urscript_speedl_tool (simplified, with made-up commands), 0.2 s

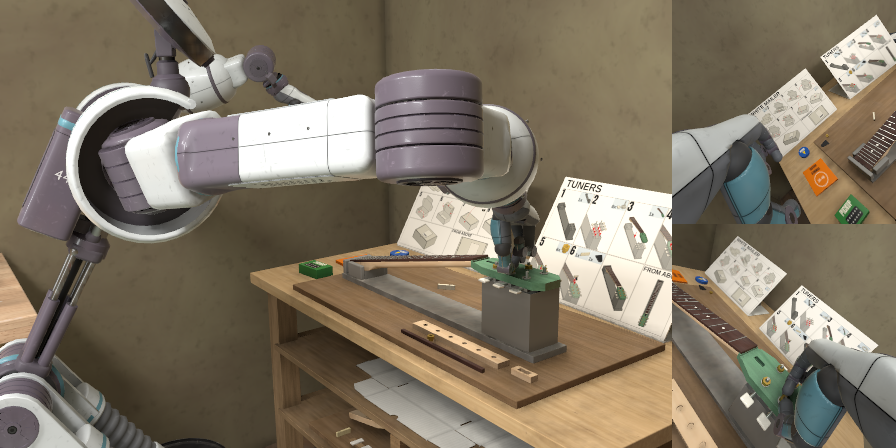R 322 396 1256, 3 100 5, 62 -6 78, 0, tips 24 44 133, 27 72 135, 9 54 84. L -82 215 1881, 1 100 0, -94 0 -35, 42, tips 22 -16 147, 21 -101 148, 9 -55 93. Base. Camera 566, -1 23 97, 100 4 0

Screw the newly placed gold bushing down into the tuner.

right: speedl(in_tool([-0.002, -0.010, 0.000, -0.01, -0.12, 1.12]), a=5)
right: rq_move(255)
right: set_thumb([0.001, 0.007, 0.002])
right: set_index([0.001, -0.005, -0.002])
right: set_middle([-0.002, 0.003, -0.008])
left: speedl(in_tool([0.000, 0.000, 0.000, 0.00, 0.00, 0.00]), a=5)
left: rq_move(166)
left: set_thumb([0.000, 0.000, 0.000])
left: set_index([0.000, 0.000, 0.000])
left: set_middle([0.000, 0.000, 0.000])
set_base([0.000, 0.000, 0.00])
